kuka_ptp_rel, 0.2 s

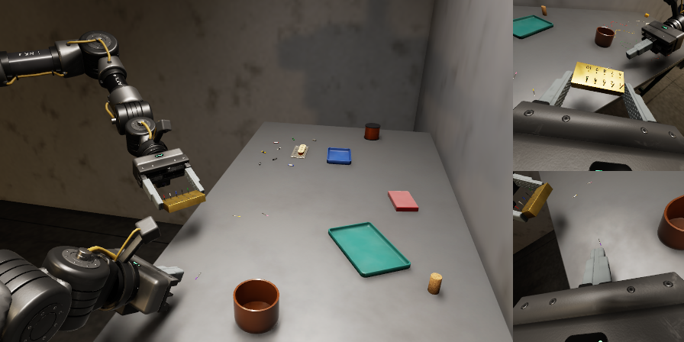R joints 97 95 -120 134 -14 -10 -96, 438 -363 49, 68 49 -54, 52 -85 -11, 0. L joints 95 8 -124 99 13 -7 -87, 508 -172 83, 12 -93 -34, -99 -13 0, 80. Torso joints 655. Camera 333 -880 472, 40 81 -42, 89 -45 -1

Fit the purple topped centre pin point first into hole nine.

R: PTP_REL {A1 -1.10, A2 0.42, A3 -1.18, A4 -0.45, A5 2.92, A6 0.95, A7 -6.50}
L: GRIP(69.8)
